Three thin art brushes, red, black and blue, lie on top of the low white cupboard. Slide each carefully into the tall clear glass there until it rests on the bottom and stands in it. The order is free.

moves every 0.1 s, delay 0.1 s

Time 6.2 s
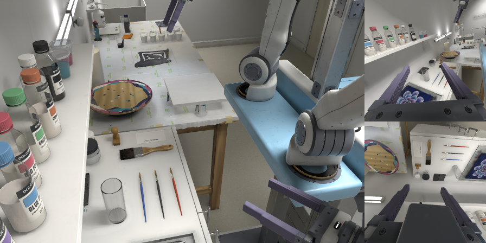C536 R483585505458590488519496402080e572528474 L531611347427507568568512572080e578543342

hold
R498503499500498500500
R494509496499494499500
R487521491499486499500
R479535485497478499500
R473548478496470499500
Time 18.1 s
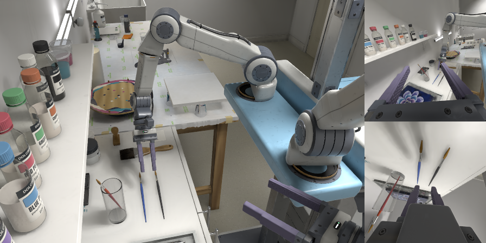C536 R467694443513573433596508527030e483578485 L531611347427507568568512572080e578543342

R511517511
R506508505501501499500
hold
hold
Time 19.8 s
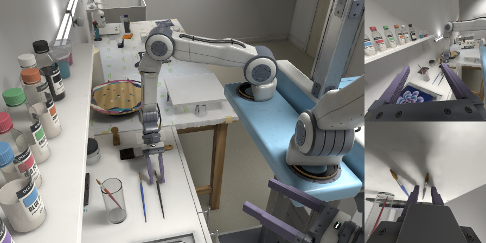C536 R473710445514573433598500521027e479591487 L531611347427507568568512572080e578543342

R500500500
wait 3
R500493500
R499483499500499501500
R499464498499495506500
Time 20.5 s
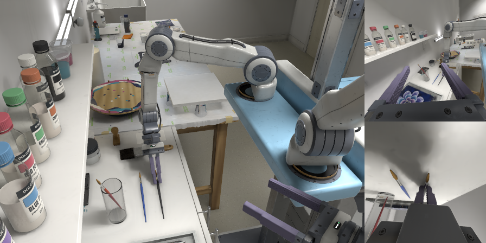C536 R473710445514573433598500521007e479591487 L531611347427507568568512572080e578543342

R498448496497490514500
R497434494495481525500
R496426492494473535500
R495423489494467542500
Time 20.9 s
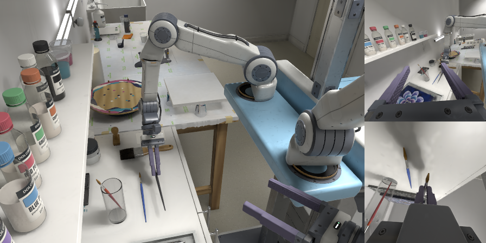C536 R472696444511573433595512529007e483578486 L531611347427507568568512572080e578543342

R494422487495465545500
R491424485497464547500
R489425483498464547500
R487429481500464548500
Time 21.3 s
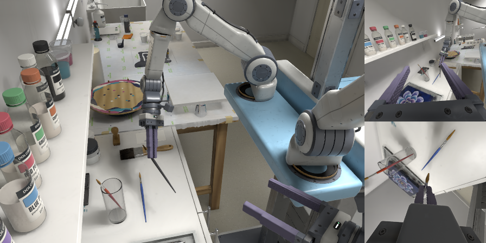C536 R470672440501573431563553557007e495557483 L531611347427507568568512572080e578543342

R485433480501464548500
R483439479503464549500
R481445477505465549500
R479452476507466549500
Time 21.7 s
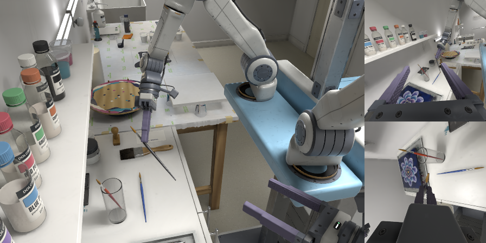C536 R465650434490571431503570571007e511543480 L531611347427507568568512572080e578543342

R477458474508466549500
R475466472510466548500
R473472471512467548500
R471480468512470545500
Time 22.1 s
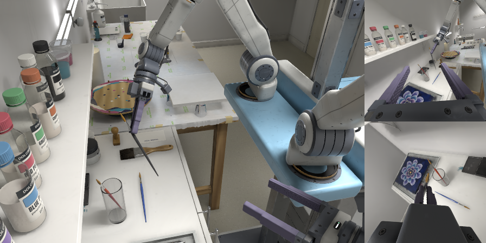C536 R458636426479569431444549566007e520537477 L531611347427507568568512572080e578543342

R470486466512473541500
R474494469509481530500
R479498474506489519500
R487500484503495509500
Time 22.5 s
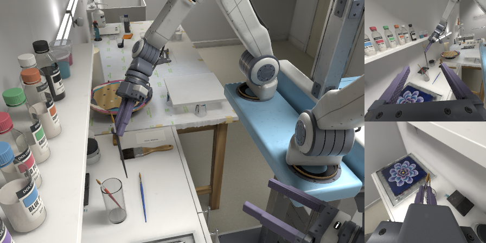C536 R449631416469566432412508548007e520537472 L531611347427507568568512572080e578543342

hold
R497500497
hold
hold
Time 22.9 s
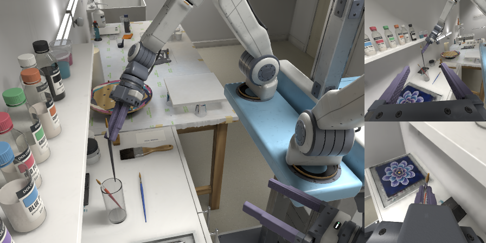C536 R446631412467566432410500544007e518539470 L531611347427507568568512572080e578543342

hold
R500506500
R499514499
R498528496503500499500
R497541492506500497500
